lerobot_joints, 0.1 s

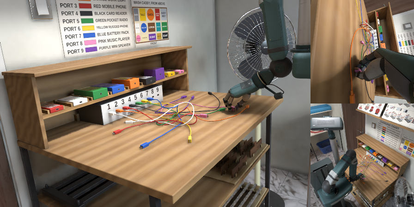R joints -98 50 138 -64 -42, 7 437 798, 34 46 -82, -65 74 14, 11, tips 15 35 125, 24 61 126, 7 60 126. Torso joints 645. Base. Camera -1024 7 1117, 75 61 -25, 61 -79 -8
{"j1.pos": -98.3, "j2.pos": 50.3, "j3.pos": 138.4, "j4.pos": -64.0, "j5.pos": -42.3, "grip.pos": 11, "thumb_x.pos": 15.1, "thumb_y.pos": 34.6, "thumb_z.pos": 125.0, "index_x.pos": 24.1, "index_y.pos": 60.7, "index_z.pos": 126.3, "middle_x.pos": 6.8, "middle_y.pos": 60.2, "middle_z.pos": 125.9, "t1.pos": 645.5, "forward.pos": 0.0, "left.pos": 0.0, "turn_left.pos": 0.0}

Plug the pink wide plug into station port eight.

{"j1.pos": -98.3, "j2.pos": 50.5, "j3.pos": 138.3, "j4.pos": -63.7, "j5.pos": -42.4, "grip.pos": 5, "thumb_x.pos": 15.1, "thumb_y.pos": 34.6, "thumb_z.pos": 124.0, "index_x.pos": 24.1, "index_y.pos": 52.7, "index_z.pos": 125.3, "middle_x.pos": 6.8, "middle_y.pos": 60.2, "middle_z.pos": 124.9, "t1.pos": 645.2, "forward.pos": 0.2, "left.pos": 0.0, "turn_left.pos": 0.0}
